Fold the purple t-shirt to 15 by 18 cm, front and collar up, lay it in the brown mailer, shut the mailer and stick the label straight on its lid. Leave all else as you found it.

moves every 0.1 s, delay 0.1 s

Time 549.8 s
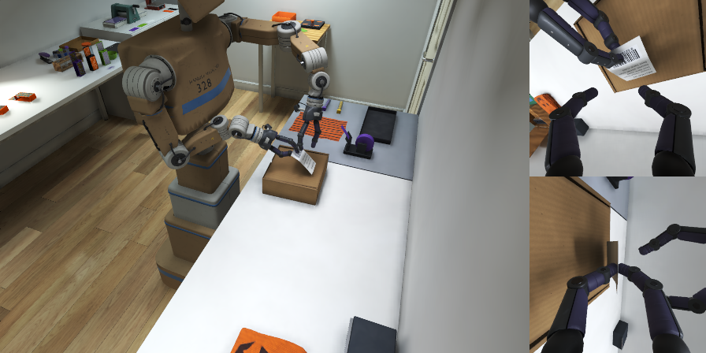C540 R528695521590542493541410486000t500493645i500505646e416685503 L538685514488594467566532568060t500539646i500462647e520608585

hold
hold
hold
hold
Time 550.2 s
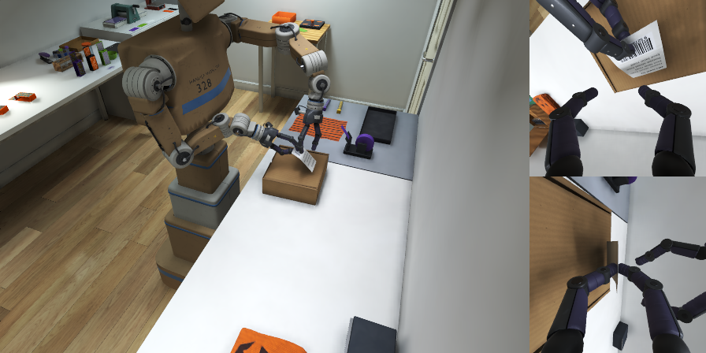C540 R528695523590542493541410486000t500493645i500505646e419684504 L538686513489594467566532568060t500539646i500462647e519609583

hold
R499500499
hold
hold
hold
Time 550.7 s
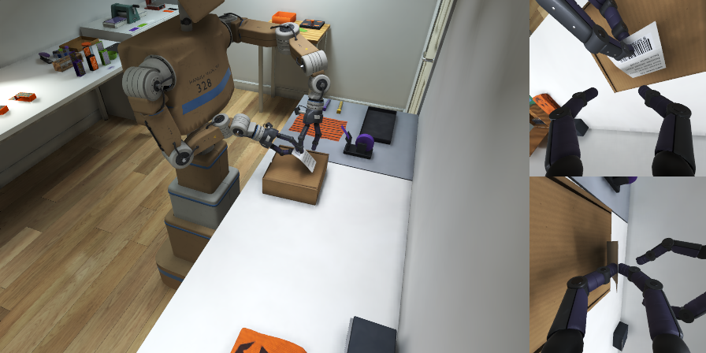C540 R528696523590542493541410486000t500493645i500505646e418684503 L538686513489594467566532568060t500539646i500462647e519609583

R498499501 L498501500
R497501501 L498503500
R496502501 L497504501
R496502501 L497504501
R496502502 L497505501
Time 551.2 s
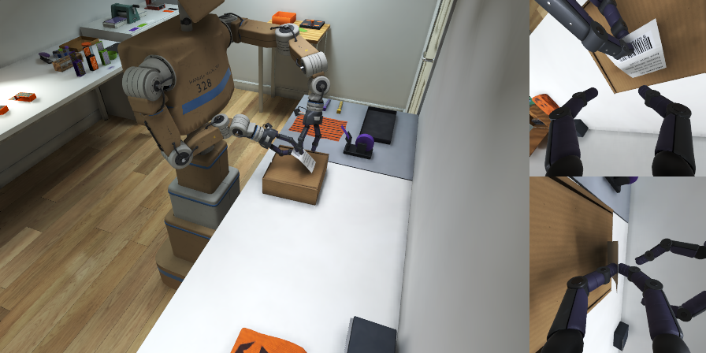C540 R527696523590543493541410486000t500493645i500505646e418685503 L538687513489594467566532568060t500539646i500462647e519610583

R496502502 L497506501
R495503501501501500500 L497507501
R495503501 L498507501
R495504502500500500500 L498507501
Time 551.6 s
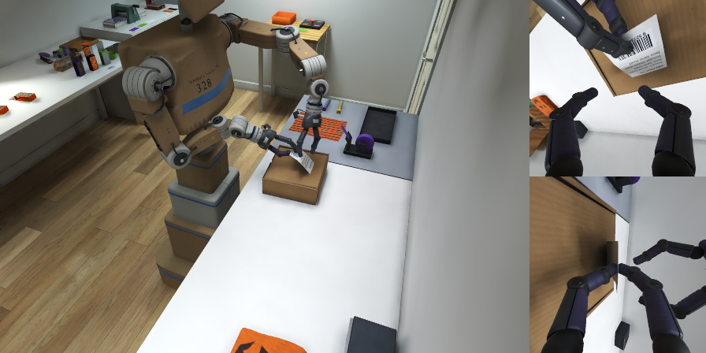C540 R526698524590543493541410485000t500493645i500505646e416685503 L538690513489594467566532568060t500539646i500462647e519612583

R495504502 L497507500
R495504502 L496508500
R495504502 L496507501
R495505502 L497507501
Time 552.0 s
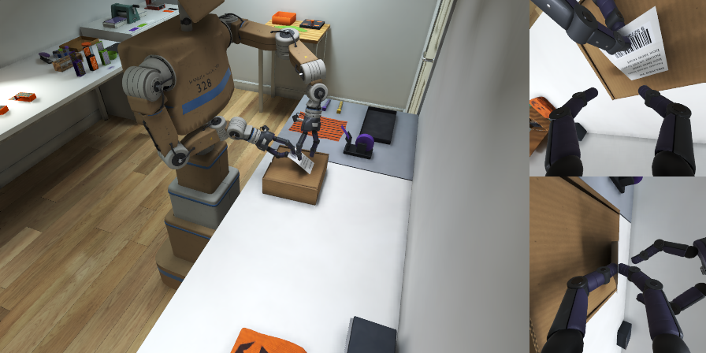C540 R524700524590543492541410485000t500493645i500505646e414685503 L537694512489594467566532568060t500539646i500462647e519614582

R495505502 L498507501
R496504501 L497508501
R496504501 L497507500
R496504501 L497506500
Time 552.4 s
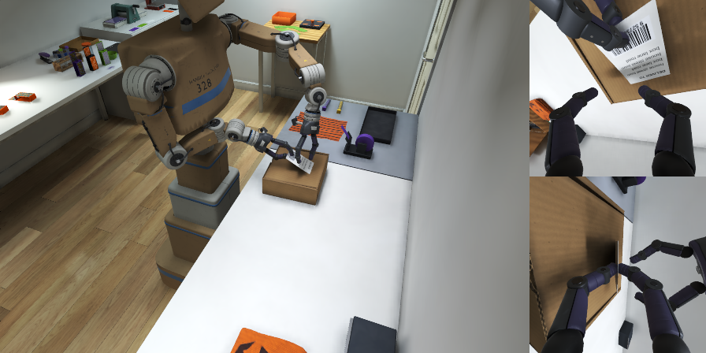C540 R523703525590543492541410485000t500493645i500505646e413685503 L536698512489594467566532568060t500539646i500462647e519616582

R496504502 L497506501
R497503501 L498506501
R497502501 L498505501
R498502501 L498504501
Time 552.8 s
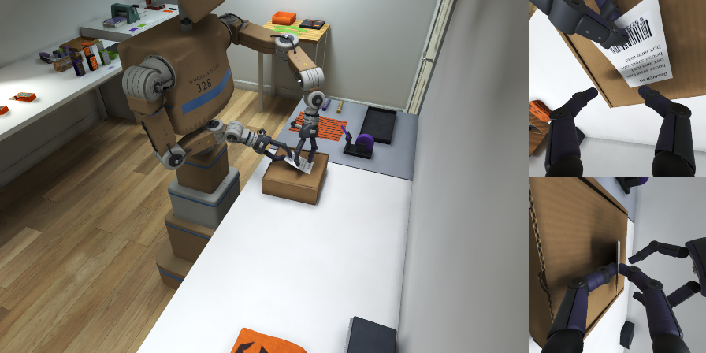C540 R522705525590543493541410485000t500493645i500505646e412685503 L536701512489594467566532568060t500539646i500462647e518619582

R498502501 L498503501
L498501501
hold
R499499500
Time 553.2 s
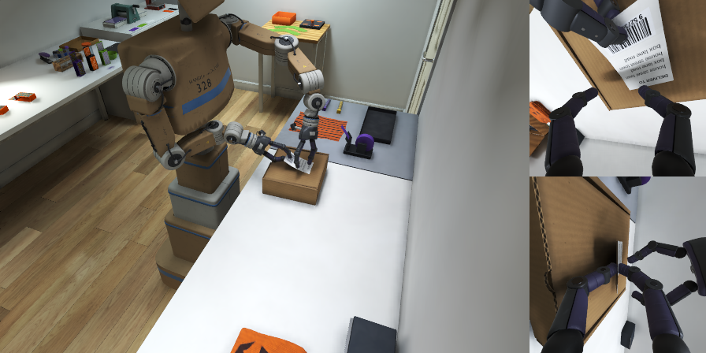C540 R521706525590543493541410485000t500493645i500505646e411685503 L536703512489594467566532568060t500539646i500462647e518620581

hold
L499499501
L499501501
L499504501
